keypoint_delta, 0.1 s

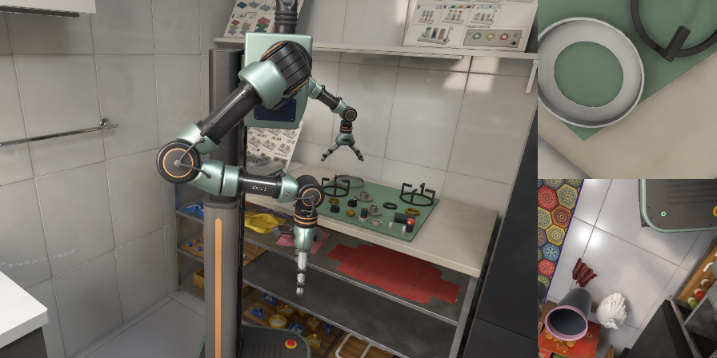R 114 578 862, 0 100 0, 11 0 99, 126, tips 0 -75 146, 12 74 147, -12 74 147. L 382 535 1754, 0 100 0, -97 0 -25, 126, tips 0 102 126, 12 -101 129, -12 -101 130. Base. Camera 1446, 2 34 94, 100 -5 0

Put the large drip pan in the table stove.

R499500500501500500501500500i500500500m500500500 L500500500499499500499500500t500501499i500499499m500499499 B510504472
